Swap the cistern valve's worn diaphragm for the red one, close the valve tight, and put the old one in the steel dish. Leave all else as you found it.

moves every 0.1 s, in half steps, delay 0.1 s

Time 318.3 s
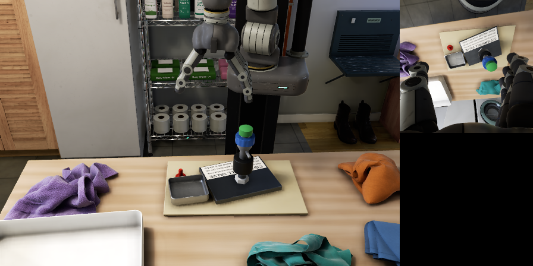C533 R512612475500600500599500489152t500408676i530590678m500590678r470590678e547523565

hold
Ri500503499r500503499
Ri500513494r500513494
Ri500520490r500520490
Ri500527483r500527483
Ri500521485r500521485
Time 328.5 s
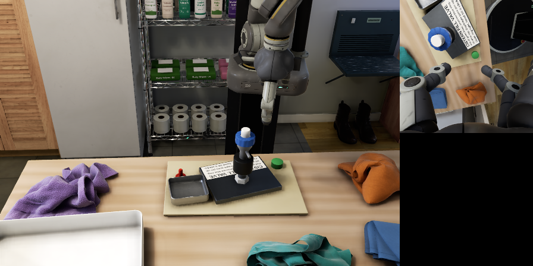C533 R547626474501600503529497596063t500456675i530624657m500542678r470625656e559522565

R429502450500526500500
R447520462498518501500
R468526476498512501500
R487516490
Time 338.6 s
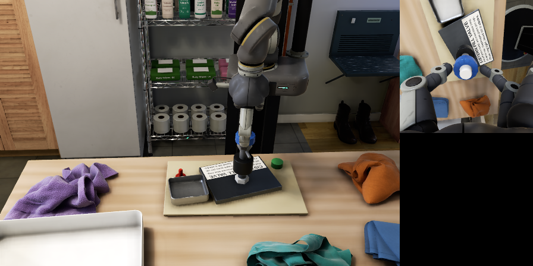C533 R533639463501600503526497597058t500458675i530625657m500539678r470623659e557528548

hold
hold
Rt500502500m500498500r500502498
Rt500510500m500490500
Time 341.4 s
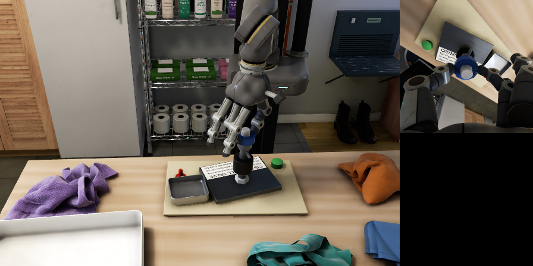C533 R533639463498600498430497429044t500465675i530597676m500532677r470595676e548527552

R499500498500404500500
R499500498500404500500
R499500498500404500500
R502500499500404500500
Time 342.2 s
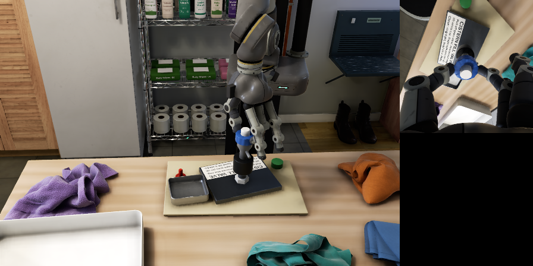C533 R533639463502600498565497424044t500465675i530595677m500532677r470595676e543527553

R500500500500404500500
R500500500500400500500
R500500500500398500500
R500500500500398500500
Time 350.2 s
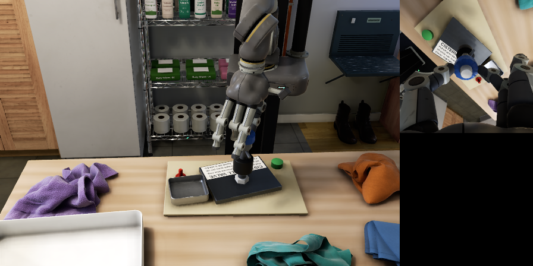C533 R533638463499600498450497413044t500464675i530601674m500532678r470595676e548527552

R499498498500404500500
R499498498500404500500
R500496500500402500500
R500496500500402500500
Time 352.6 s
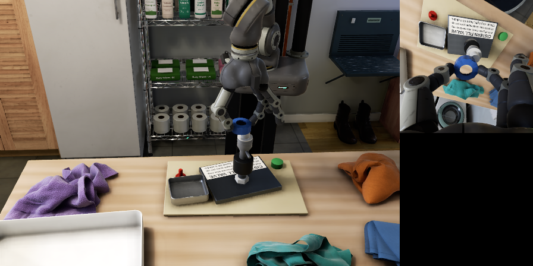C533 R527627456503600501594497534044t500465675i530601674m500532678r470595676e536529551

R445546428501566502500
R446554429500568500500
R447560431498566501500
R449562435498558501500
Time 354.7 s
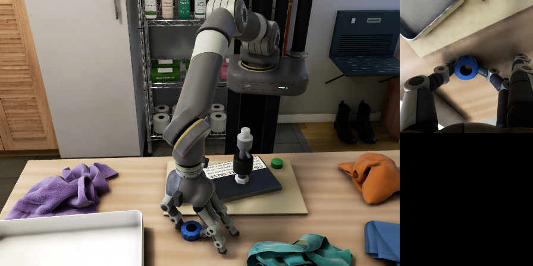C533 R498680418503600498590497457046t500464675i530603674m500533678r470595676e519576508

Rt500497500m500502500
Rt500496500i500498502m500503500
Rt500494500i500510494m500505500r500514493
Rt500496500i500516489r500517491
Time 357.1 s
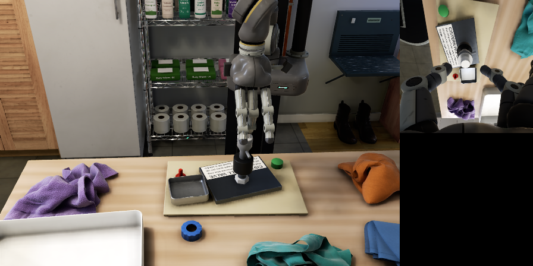C533 R533628463500600496508496400059t500458676i530624657m500540678r470620661e548525558

hold
R499504498t500506500m500494500r500505495
R499518498t500512500m500488500
R499532498t500502500m500498500
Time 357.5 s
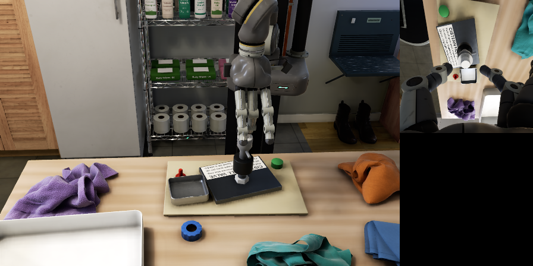C533 R533629463500600496508496400054t500460676i530624657m500537678r470619662e548525557

R498534501t500511498i500498503m500486497r500504497
R498528501t500505500i500501500m500496500r500506495
R500514500t500511497i500498502m500486496r500503497
R500504500t500500501i500499500m500502501r500502498
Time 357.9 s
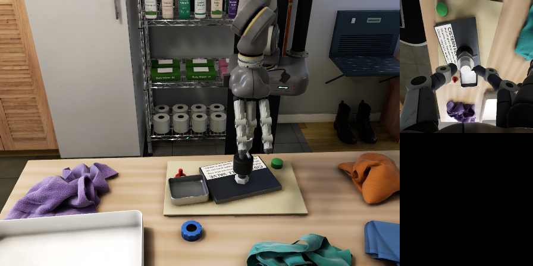C533 R533636463501600496508496400034t500469676i530624657m500527677r470623659e547526554

Rt500499501i500501499m500503502r500502498
Rt500498501i500502498r500502498
Rt500505500m500496501
Rm500496500
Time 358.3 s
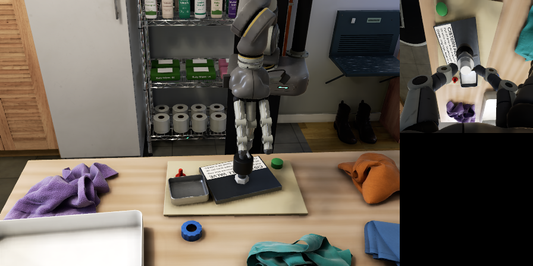C533 R533636463501600496508496400034t500470676i530624657m500528678r470624657e547526554

R501500502t500509497i500497503m500486495r500497503
Rt500504500i500501500m500495500r500501500
Rt500503501m500497501
Rt500508498i500498502m500489497r500499501
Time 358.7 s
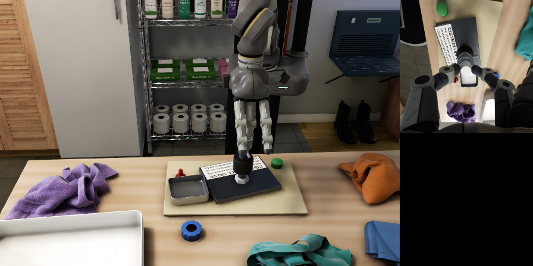C533 R533636463501600496508496400021t500476675i530625657m500521677r470625657e547526555

Rt500519492i500495504m500472486r500495504
Rt500526487i500492507m500461477r500492507
R500498500t500525488i500492506m500463479r500492506
R500488500t500527488i500492506m500460478r500492506
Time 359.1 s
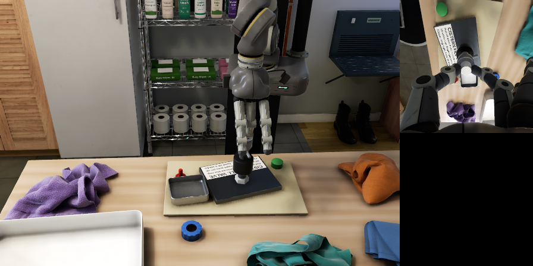C533 R533636463501600496508496400017t500478675i530618663m500518677r470619662e547526555

R500476500t500527488i500492506r500492506
R500456500i500492505m500459477r500497502
R511450489500508500500i500492505
R535472465500524500500
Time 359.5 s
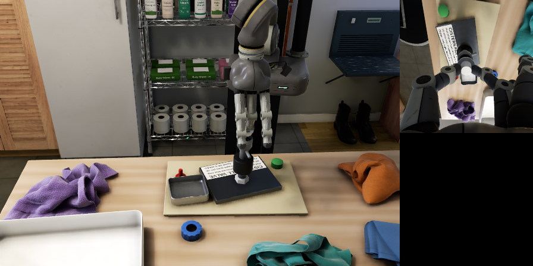C533 R533629463500600496507496400017t500479675i530608670m500518677r470607671e548525556

R558506443500538500500i500494503r500501499
R563538439500548500500
R555560446500554500500i500495502
R545574457498556501500i500495502
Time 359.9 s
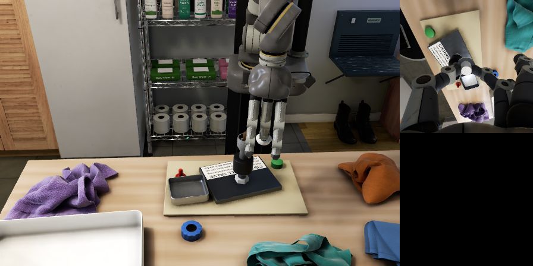C533 R545632451499600496477496403017t500479675i530601674m500518677r470603673e550528549

R537586465498558501500i500495502
R528592473498558501500
R520596481497556499500
R512600488497552499500
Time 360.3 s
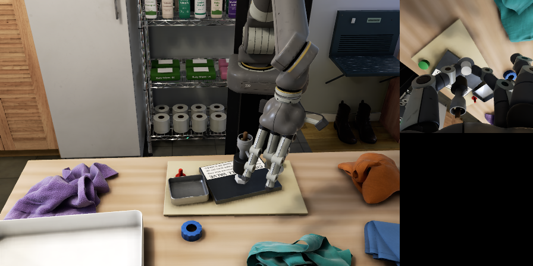C533 R552651444497600497437496422017t500479675i530596676m500518677r470602674e554535535

R506596493498542501500
R503582497498526501500
R500564500497514499500
R499542503499506498500
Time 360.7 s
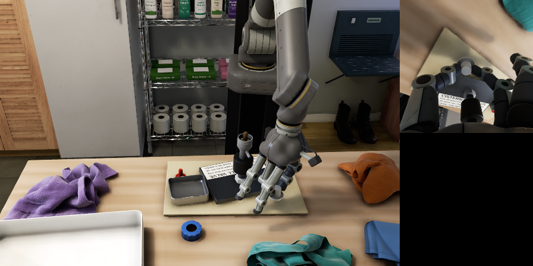C533 R554670443496600498419496442017t500479675i530596676m500518677r470602674e557543525

R498524501
R500508500
hold
R500502500
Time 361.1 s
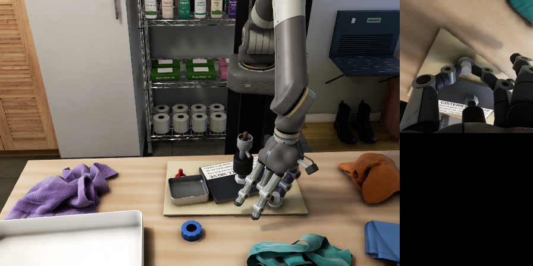C533 R554675443497600498418496443017t500479675i530596676m500518677r470602674e557545522

hold
Rt500518493m500472487r500504498
R500500500t500504499m500493498r500501499
Rt500499500m500501500r500499500
R500500500t500498500m500502500r500499501
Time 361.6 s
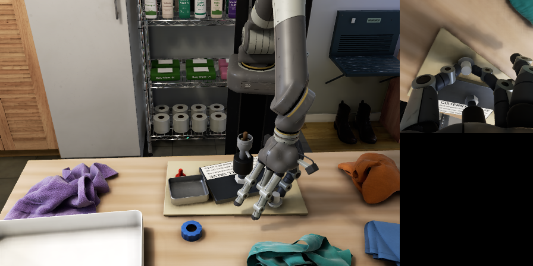C533 R554674443497600498418496443019t500478675i530596676m500520677r470603673e557545523

Rt500497500m500502500r500496502
hold
Rt500498500i500505498m500502500r500503498
R500490500i500508496m500502500r500506497
R500462500498502501500t500498500i500516491m500503500r500515491
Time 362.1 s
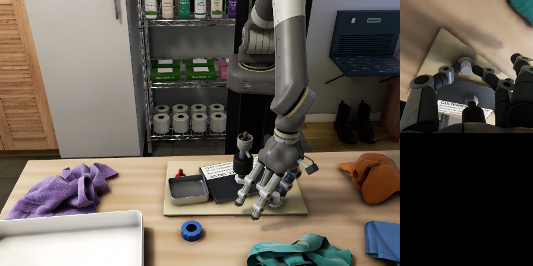C533 R554674443497600498418496443025t500474675i530598675m500523677r470602674e557545523

R498432501498506501500i500518489r500517488
R495408504500512500500i500518488m500502501
R489398509502520499500t500499501i500512491r500506495
R481394517503526501500i500507494r500505495
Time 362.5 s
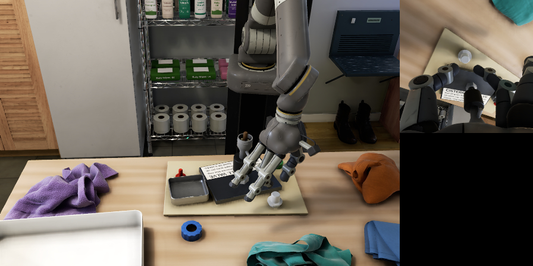C533 R553658443497600497414496449029t500473675i530619662m500525678r470619662e558540529

R474396526501528502500i500503497r500505495
R464404537500530500500i500504497r500506495
R452416546502530499500
R439434556503528501500i500503497
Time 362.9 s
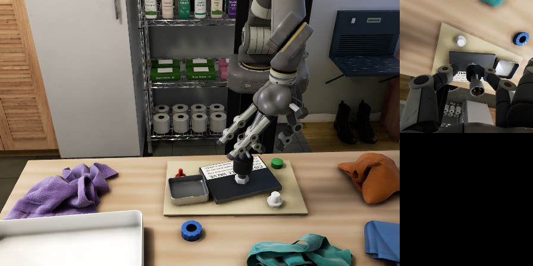C533 R546636450496600497405495469030t500472676i530623659m500526678r470625657e557531541

R436458560503524501500
R448488550502516499500
R461510536502510499500
R481512517503506501500
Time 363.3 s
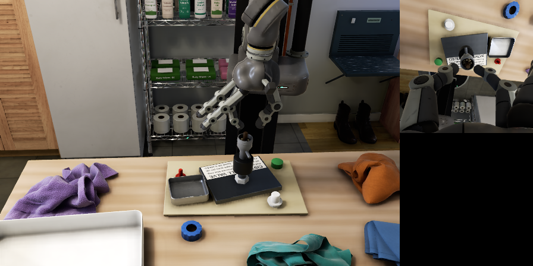C533 R534629462496600499401496484030t500472676i530625657m500526678r470625657e555526553

R496504506501502502500
hold
hold
R499514498t500501500m500499500
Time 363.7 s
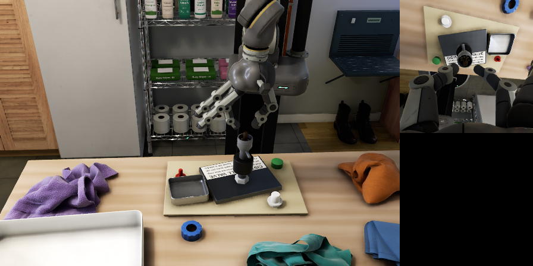C533 R533630463495600499401495485030t500472676i530625657m500526678r470625657e554526554

R502526499t500507498i500498502m500490497r500498501
R502530499t500504500i500500501m500497500r500499500
R501526502t500507498i500498502m500490497r500499501
R498514501t500514495i500495504m500480492r500495504
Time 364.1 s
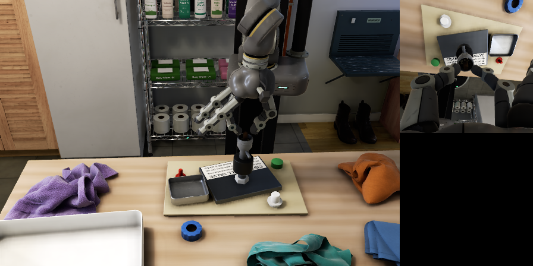C533 R533636463495600499401495485021t500476675i530625657m500521677r470623658e554526552

R500504500t500499500i500501499m500502501r500501499
Rt500496502r500502498
Rt500494503i500505496m500512505
Ri500504496m500505502
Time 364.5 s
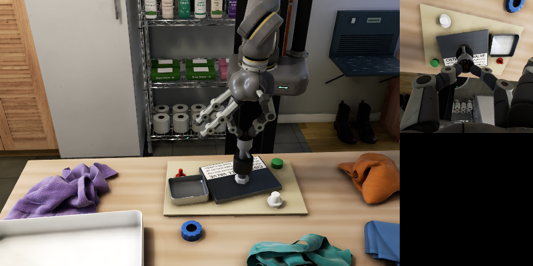C533 R533637463495600499401495485018t500478675i530622660m500519677r470624658e554527552

Rt500503500i500502498m500496500
Rt500506500
Rm500494500
Rt500505500m500495500
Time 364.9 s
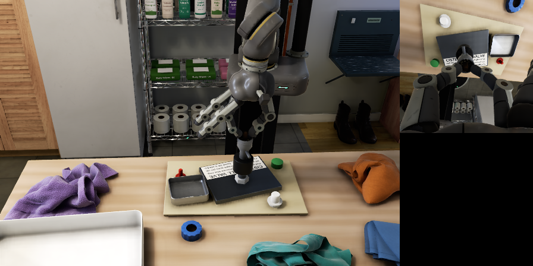C533 R533637463495600499401495485015t500480676i530624657m500518678r470624657e554527552

Rt500505500m500495500
R498500501t500501500m500494500
Rt500504498m500494498
Rt500510496i500495504m500487494r500495504
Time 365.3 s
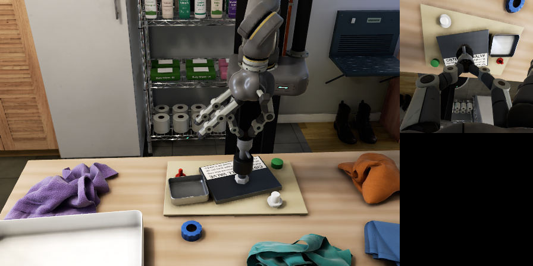C533 R533637463495600499401495485009t500482677i530624657m500514679r470624657e554527552

R500500500i500493506m500487494r500493506
R500492500t500512496i500492506m500486494r500492506
R500482500i500492506m500484493r500492506
R500474500t500513495i500492506m500483492r500492506
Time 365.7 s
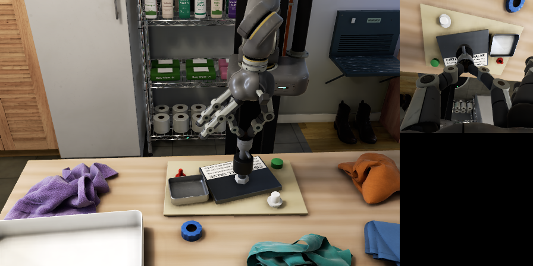C533 R533636463495600499401495485006t500483676i530617663m500513678r470617663e554527552

R496470500i500492505r500494504
R481470495500504500500t500507497i500494504m500491496r500494504
R459470489502510499500t500507497m500490496
R431496481502516499500t500502501i500516488m500500502r500515489
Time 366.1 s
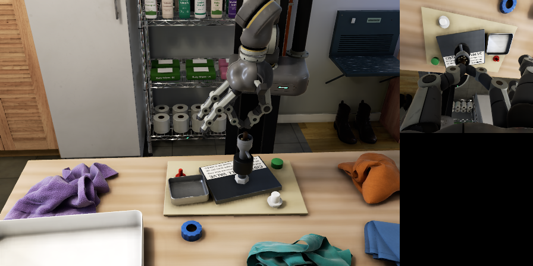C533 R530629462495600499401495488000t500488674i530608669m500507676r470609668e554526554

R414530476500522500500
R411552475500526500500t500503501m500499502
R415560479500526500500t500505498i500503497m500493497r500503498
R424568480498526501500t500504498i500494505m500495498r500496503
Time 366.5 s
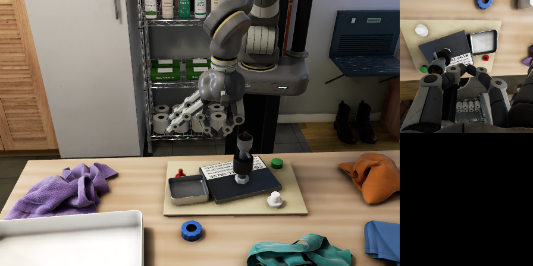C533 R512636457496600501400496505000t500488676i530624658m500508678r470624658e550530544

R454546489498516501500i500493506m500495498r500494505
Ri500494505
R503498501t500504499i500493505r500499500
Rt500503499i500494504
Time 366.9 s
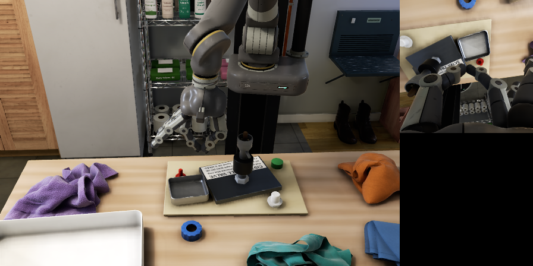C533 R504644456496600501401496514000t500488676i530617663m500508678r470615665e546535536

Ri500495503
Rm500496498
Ri500499501r500503498
R505482502t500501499i500502499m500498499r500507495
